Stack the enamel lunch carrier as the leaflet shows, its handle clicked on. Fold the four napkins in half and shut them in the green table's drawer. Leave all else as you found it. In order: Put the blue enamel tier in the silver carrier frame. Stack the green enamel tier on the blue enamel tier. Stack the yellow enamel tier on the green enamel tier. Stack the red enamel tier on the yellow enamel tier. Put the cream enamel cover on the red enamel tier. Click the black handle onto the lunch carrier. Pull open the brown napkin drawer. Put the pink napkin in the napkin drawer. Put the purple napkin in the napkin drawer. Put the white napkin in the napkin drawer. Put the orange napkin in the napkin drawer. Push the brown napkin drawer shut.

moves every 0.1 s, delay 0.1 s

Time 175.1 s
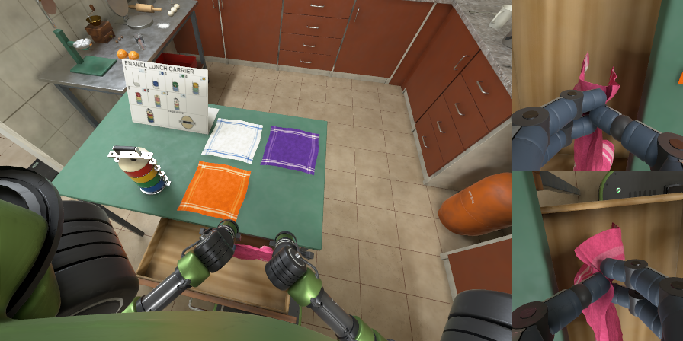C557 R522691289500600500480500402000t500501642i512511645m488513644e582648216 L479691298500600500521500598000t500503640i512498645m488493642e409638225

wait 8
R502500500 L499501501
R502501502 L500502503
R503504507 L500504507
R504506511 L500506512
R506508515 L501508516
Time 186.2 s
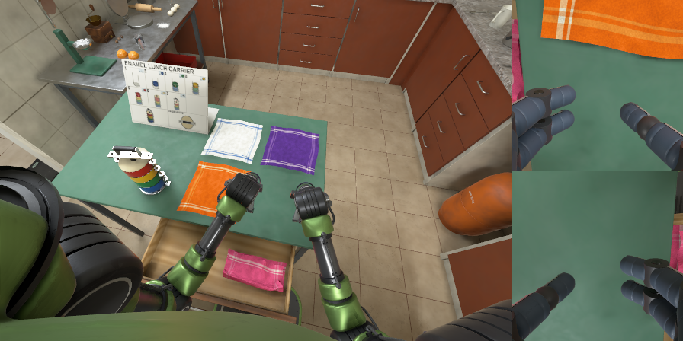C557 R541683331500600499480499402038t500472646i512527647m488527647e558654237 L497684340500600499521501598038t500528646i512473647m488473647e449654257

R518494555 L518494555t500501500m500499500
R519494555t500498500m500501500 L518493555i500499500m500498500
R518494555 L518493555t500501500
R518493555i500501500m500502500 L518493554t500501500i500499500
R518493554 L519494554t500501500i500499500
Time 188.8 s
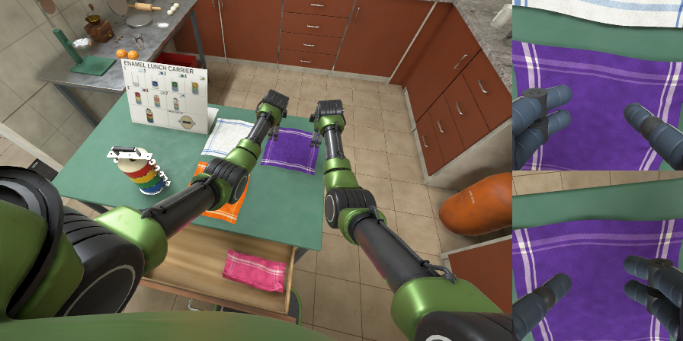C559 R566682405500600500480500402043t500469646i512530647m488530647e560628301 L522683414500600500520500598043t500531646i512471647m488470647e481625318

R500514499e500513503 L499514498e501513503
R499518499e500518502 L499518498e501518503
R499515499e500515502 L499515499e501514503
hold
L500502499
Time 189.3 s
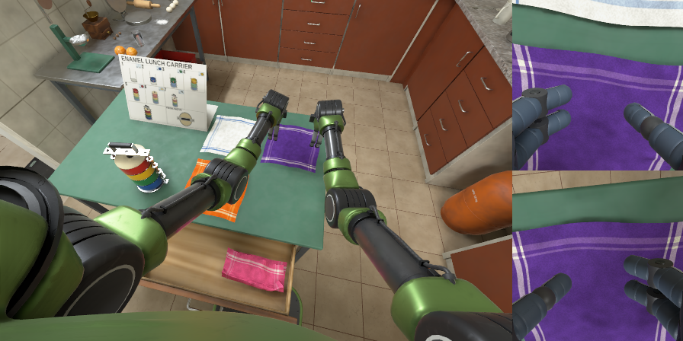C558 R564683405500600500479500402043t500469646i512530647m488530647e558628301 L520683415500600499521501598043t500531646i512471647m488470647e479625319

R500499498
hold
hold
hold
R500501499 L499500499
R500503499 L499502499
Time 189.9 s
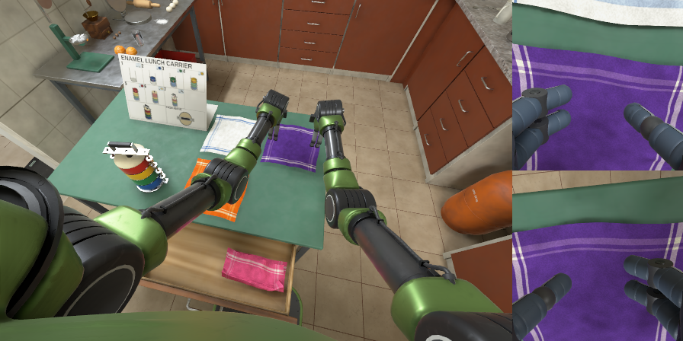C558 R564682405500600500479500402043t500469646i512530647m488530647e558627301 L520682415500600500521500598043t500531646i512471647m488470647e479624319

R500509499 L498509499
R500515499 L497516500
R501521499 L496522501
R501524499 L496524502
R501524498 L496523501
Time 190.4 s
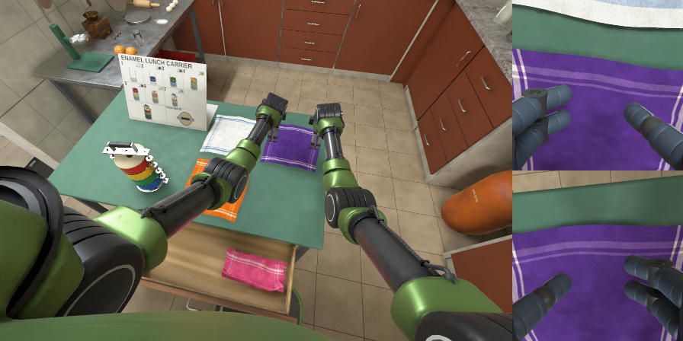C558 R564687405500600500479500402043t500469646i512530647m488530647e558627301 L519688415500600499521500598043t500531646i512471647m488470647e479623320

R501521498 L497521501
R501516498 L498515500
R500511498 L499511499
R500508498 L499507499
R500507499 L499507498
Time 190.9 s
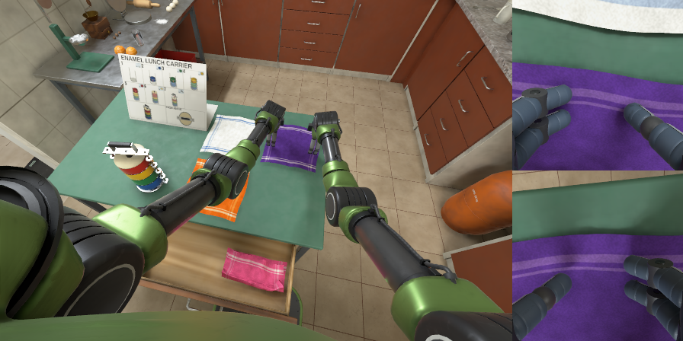C558 R565695405500600500479500402043t500469646i512530647m488530647e558626302 L519695416500600499521501598043t500531646i512471647m488470647e479621322

R500506499 L499505498
R500505499 L499505498
R499503499
R499503498 L499502498
Rt500499499i500499499
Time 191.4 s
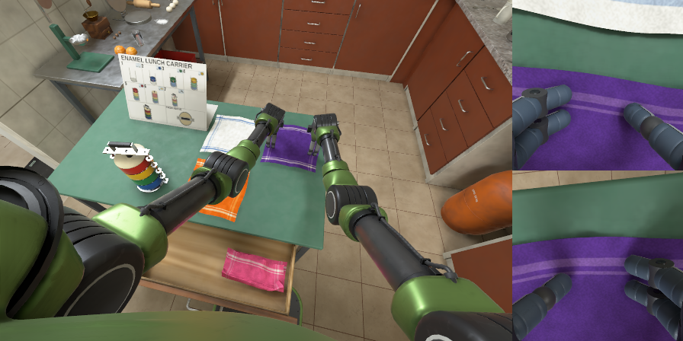C558 R565697406500600500479500402044t500470646i512530647m488530647e558625303 L519697416500600500521500598043t500531646i512471646m488470647e479620323

Rm500500499 Li500499500m500499500
hold
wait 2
Rt500503501i500497501m500497501 Lt500496500i500503501m500504500
Rt500504501i500496501m500496501 Lt500495500i500504500m500505500
Lt500495500
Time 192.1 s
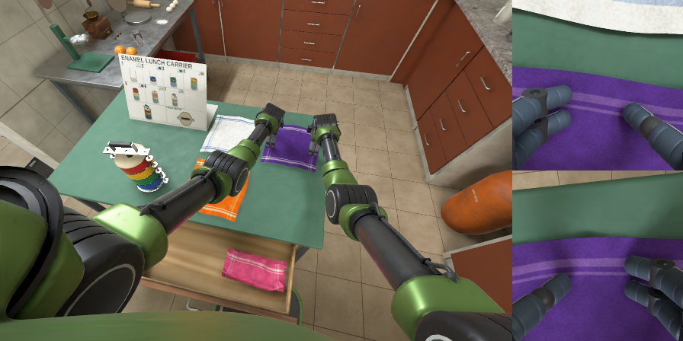C558 R567697406500600500479500402042t500471646i512530646m488529647e560625304 L521697417500600500521500598039t500528646i512471647m488472647e481620323

Rt500505500i500495500m500495500 Lt500495500i500505500m500505500
Rt500506500i500495500m500494500 Lt500494500m500505500
Li500505500m500505500
Rt500506500i500495500m500499500 Lt500494500i500501500m500505500
Rt500506500i500494500 Lt500494500m500505500
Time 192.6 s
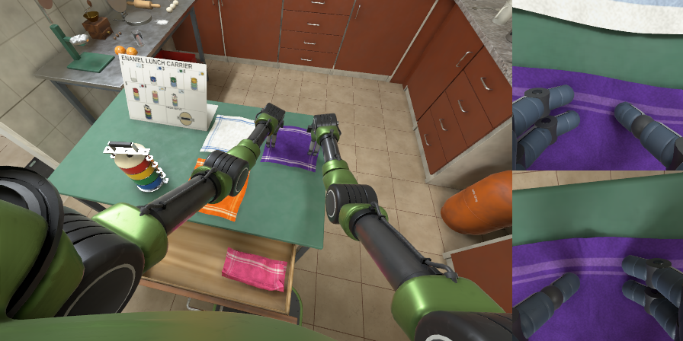C558 R567697406500600499479499402033t500478646i512528647m488528647e560625304 L521697417500600500521500598029t500522646i512472647m488479646e481620324

Rt500506500 Lt500494500m500505500
Rt500506500i500498500 Lt500494500m500505500
Rt500506500 Lt500494499i500501500m500505500
Rt500506500 Lt500493499m500505500
Rt500506499i500498499 Lt500493499m500505500
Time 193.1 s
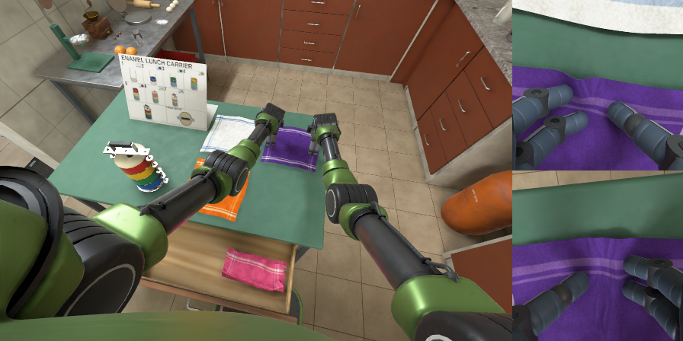C558 R567697406500600500479500402027t500485646i512530647m488528647e560624304 L521697417500600500521500598019t500515646i512471647m488486647e481620324

Rt500507499i500498499 Lt500494500m500505500
Rt500506500 Lt500495500m500505500
Rt500505500i500499500 Lt500494500m500505500
Rt500506500 L499502498t500493499i500501500m500505500
Rt500506499 Lt500493499m500505500
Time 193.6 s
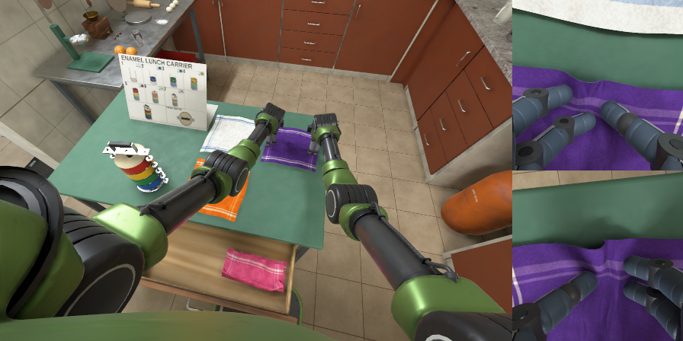C558 R565697406500600500479500402021t500491646i512530647m488529647e558625303 L519697417500600500521500598011t500510647i512471647m488493647e479620323

Rt500507499 Lt500492499m500506500
Rt500507497i500496499m500495499 Lt500497499m500502499
Rt500518490i500485496m500485496 Lt500484492i500513497m500513494
Rt500528480i500475492m500474491 Lt500471481i500525492m500524486
Rt500530476i500471489m500470488 Lt500464472i500532487m500532480
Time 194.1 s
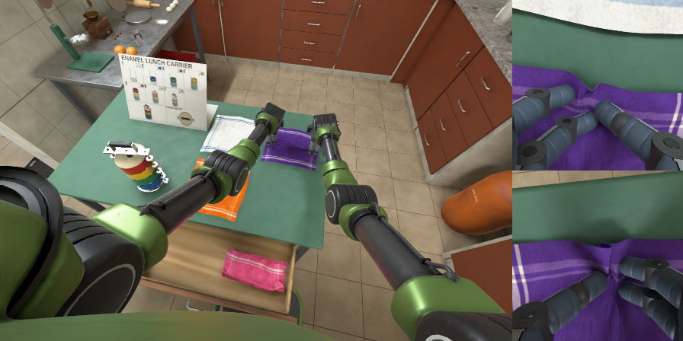C558 R567697406500600500479500402000t500507639i512519644m488519644e560625304 L521697417500600500521500598000t500504645i512481645m488493647e481620324

Rt500522483 Li500523490
Lt500471478i500516493
hold
Ri500478491 Lt500473479
Lt500477482m500524484
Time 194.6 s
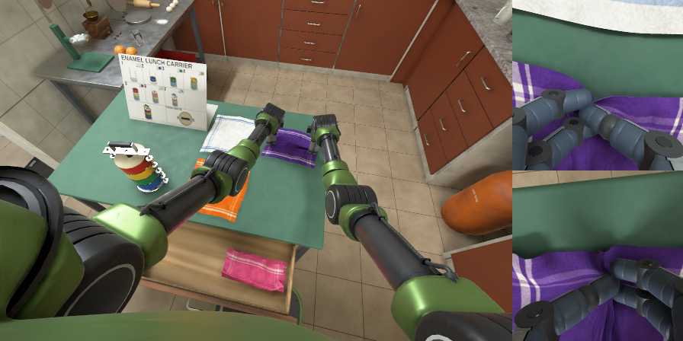C558 R565698406500600500479500402000t500508638i512518644m488518644e558625303 L519698417500600500521500598000t500491637i512485643m488507640e479620323

Rm500476490 Lt500481486i500519492m500517490
Lm500515491
hold
R500499499t500522483 Lt500482486i500520491m500516490
L499501498i500521491m500517489
R500496499 L499498498
R500493499i500477491 L499495497
R500489499m500475490 L499491497
R500486498t500522482i500477490 L499487498t500481485
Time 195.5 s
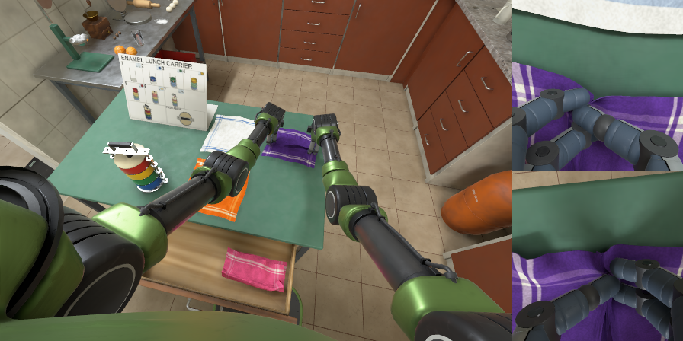C558 R565697406500600500479500402000t500508639i512518644m488518644e558626302 L519697416500600499521501598000t500490637i512486644m488509640e479621322

R500484498 L500484498501500500500
R500484498t500523482m500475489 L500483498
R500482499i500477490 L500482498i500521490m500517489
R500481499 L500480499
R500479499 L499479499
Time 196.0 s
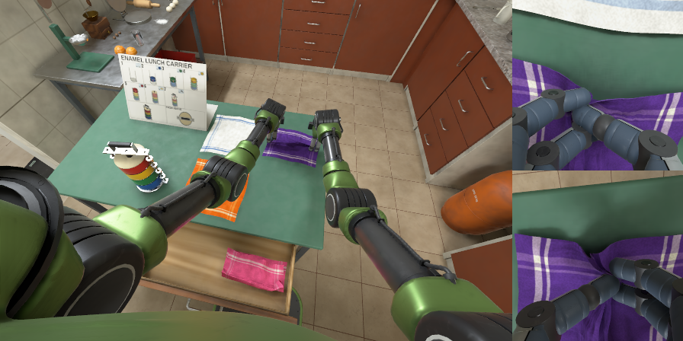C558 R565691405500600500479500402000t500508639i512518645m488518645e558627301 L519690416500600500521500598000t500489637i512486644m488509640e478624320

R500477499 L499478499t500481484
R499476499 L499477499
R499476499 L499476498
R499477499 L500476499
R500478499 L500478499
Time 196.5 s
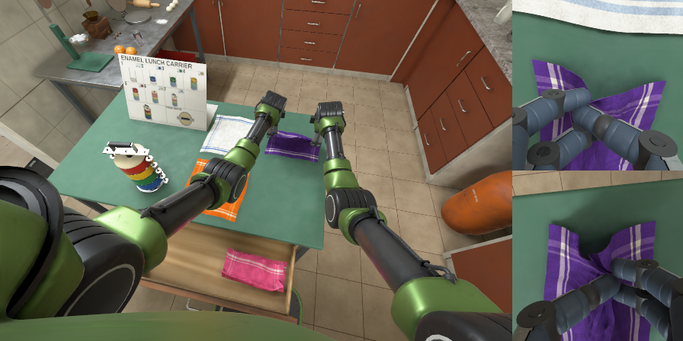C558 R565682405500600500479500402000t500509639i512518645m488518645e558627301 L518681416500600500521500598000t500489637i512486644m488509641e478624320

R500481499 L500481499
R500487499 L500487499
R500492499 L499492498
hold
hold
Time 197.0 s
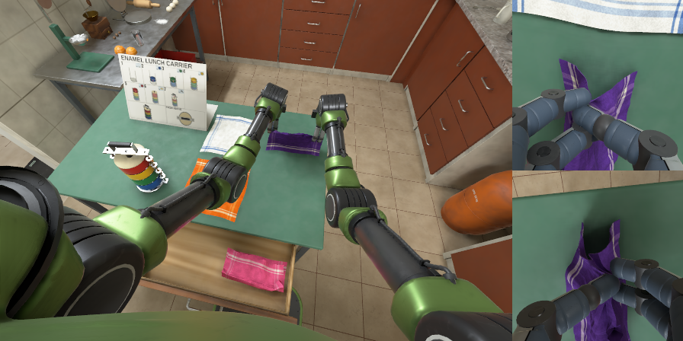C558 R565676405500600500479500402000t500509639i512518645m488518645e558627301 L519676416500600500521500598000t500489637i512486644m488509641e478624320

hold
hold
hold
hold
L500499498
hold
hold
L499499498
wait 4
R500498498
R500494498e500493502 L500494499e501491503
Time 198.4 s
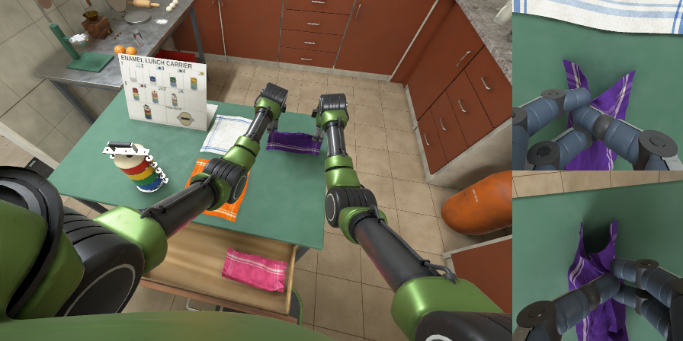C558 R565676405500600500479500402000t500509639i512518645m488518645e558627301 L518675416500600500521500598000t500489637i512486644m488509641e478624320

R499485498e500484502 L500485499e501483503
R499477499e500475502 L500476499e501474503
R499472499e500470503 L499472498e501470503
R500474499e500471503 L499474498e501471503
R500481499e501478503 L499481498e501478503
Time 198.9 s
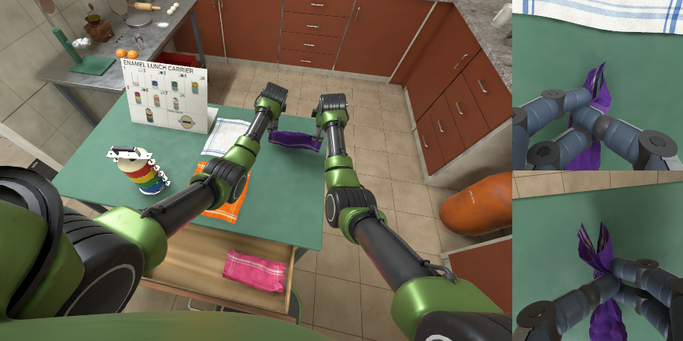C559 R566674405500600500480500402000t500509639i512518645m488518645e561625301 L520673415500600500520500598000t500489637i512486644m488509641e480623318

hold
hold
hold
hold
hold
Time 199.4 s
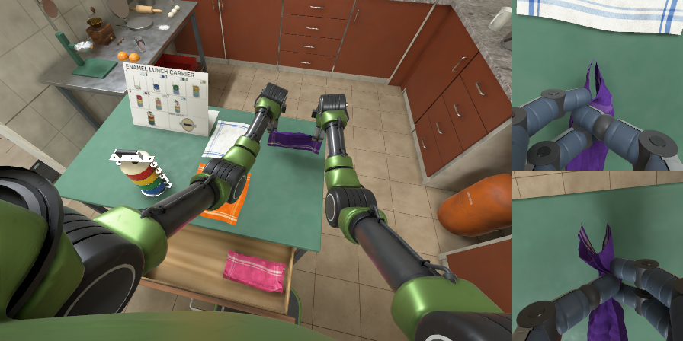C558 R563677406500600500480500402000t500509639i512518645m488518645e557628301 L517677415500600500520500598000t500489637i512486644m488509641e477625319

hold
hold
hold
hold
hold
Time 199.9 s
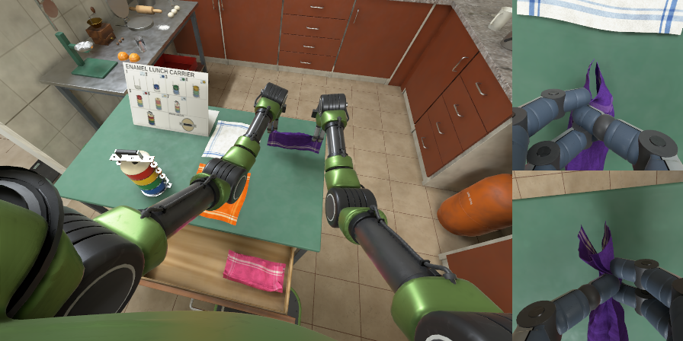C558 R563677405500600500480500402000t500509639i512518645m488518645e557628301 L517676415500600500520500598000t500489637i512486644m488509641e477625319

L500499499
hold
hold
hold
R499499497 L499499497
R498499494 L497499494
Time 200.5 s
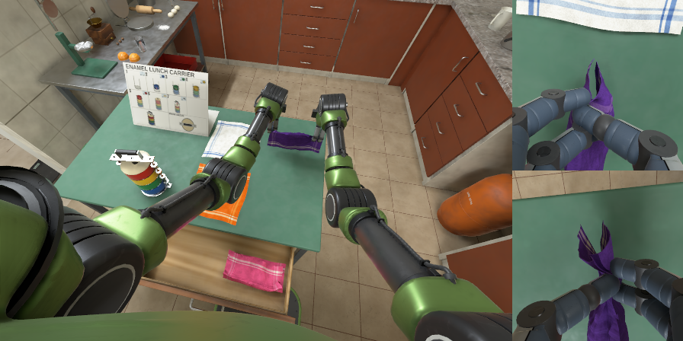C558 R563677405500600500480500402000t500509639i512518645m488518645e557628301 L517676415500600500520500598000t500489637i512486644m488509641e477625319

R496499489 L496499489
R493498480 L492499481
R490499471 L489499471
R486499462 L486499462
R484500457 L484499456
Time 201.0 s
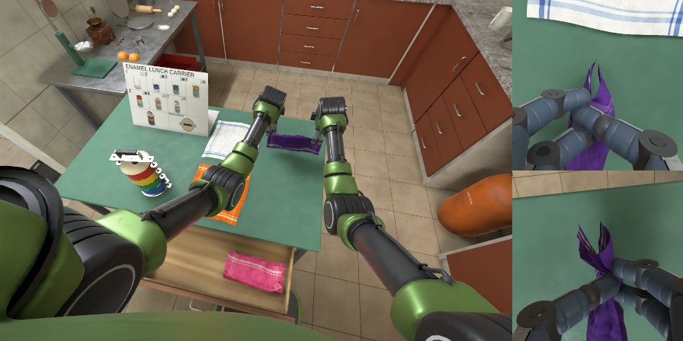C558 R561677399500600500480500402000t500509639i512518645m488518645e556635294 L514677409500600500520500598000t500489637i512486644m488509641e474633311

R483500454 L483500454
R483500453 L482500452
R483500452 L482500452
R482500452 L482500452
R483500452 L482500453
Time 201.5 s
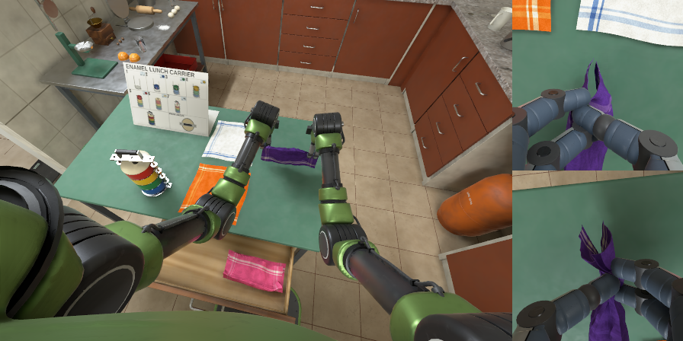C558 R554677380500600501480501402000t500509639i512518645m488518645e554646278 L507677390500600501520499598000t500489637i512486644m488509641e467646296

R482499452 L482500452
R483499452 L482500452
R483500453 L482500452
R483500453 L482500452
R483500453 L482500452
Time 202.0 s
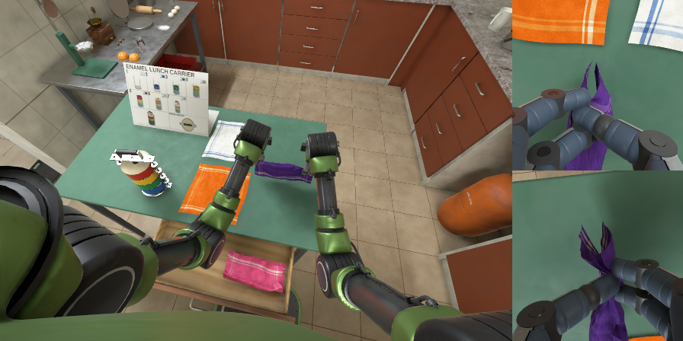C558 R547677361500600501480501402000t500509639i512518645m488518645e552653261 L500677371500600501520499598000t500489637i512486644m488509641e460653279

R482500452 L483500453
R482500452 L483500452
R483500452 L483500452
R483500452 L482500452
R483500452 L482500452
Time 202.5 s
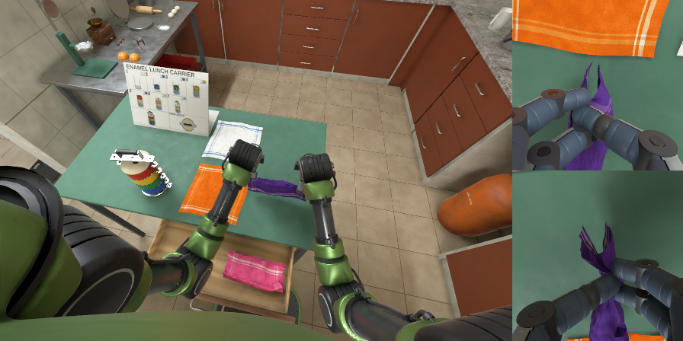C558 R541675341500600501479501402000t500509639i512518645m488518645e553655244 L494675351500600501521499598000t500489637i512486644m488509640e452655263

R483500453 L482500453
R483500453 L483500453
R484500454 L483500454
R485501457 L484501456
R486501459 L485501459
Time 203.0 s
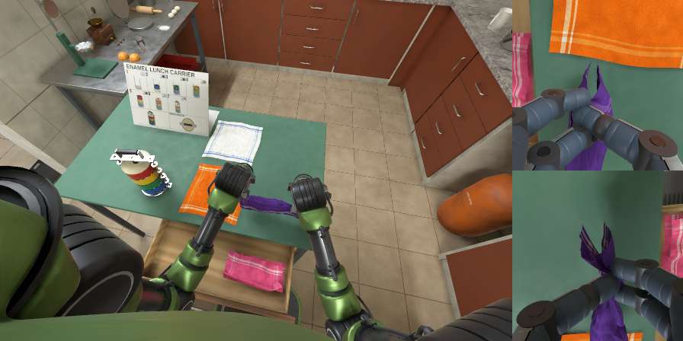C558 R534676322500600501479501402000t500509639i512518645m488518645e558656229 L487675332500600501521499598000t500489637i512486644m488509640e441655246

R487502462 L487502461
R488503464 L488502464
R489503465 L489503465
R490503465 L489503465
R490503465 L489503465
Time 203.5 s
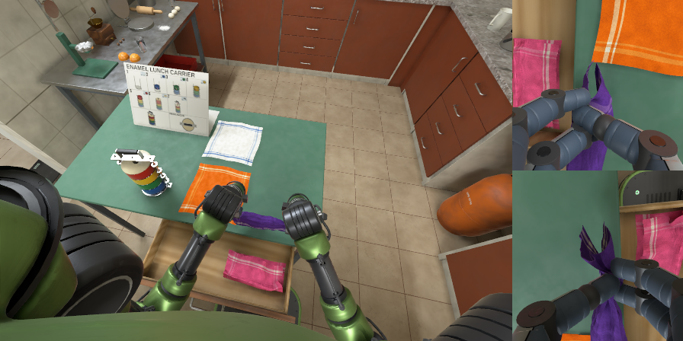C558 R529677307500600500479500402000t500509639i512518645m488518645e565654219 L482676317500600500521500598000t500489637i512486644m488509640e431651232

R490503466 L489503466
R490503467 L490503466
R490504468 L490504467
R491506471 L491506470
R492510475 L492510474
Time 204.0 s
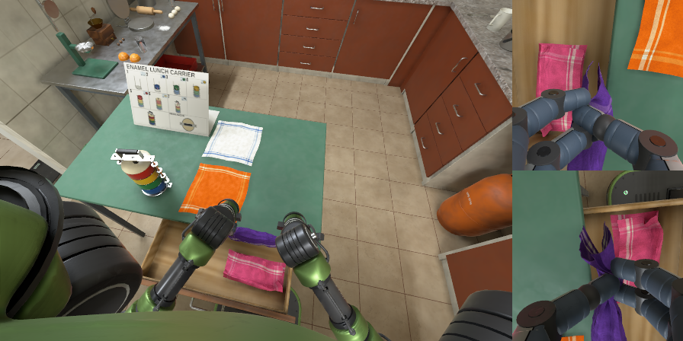C558 R525678293500600500479500402000t500509639i512518645m488518645e574652213 L477678303500600500521500598000t500489637i512486644m488509640e417644223

R494515481 L495515481
R497520487 L496520488
R498525493 L498524494
R500527497 L499527497
R500528499 L500529498
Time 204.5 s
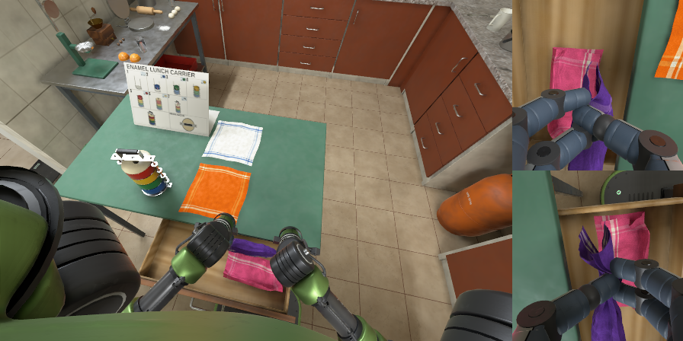C558 R523686287500600500479500402000t500509639i512518645m488518645e580650211 L476685297500600500521500598000t500489637i512486644m488509640e410640220

R500528500 L500529499
R500526500 L500526500
R500524500 L500523500
R501518500 L500517500
R500512500 L500512500
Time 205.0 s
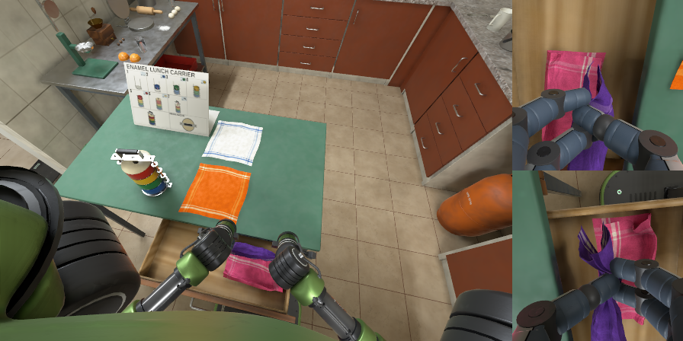C558 R523697287500600500479500402000t500509639i512518645m488518645e581649210 L475696297500600500521500598000t500489637i512486644m488509640e409639220

R500507500 L501506500
R500503500 L500503500
hold
L500500500
hold
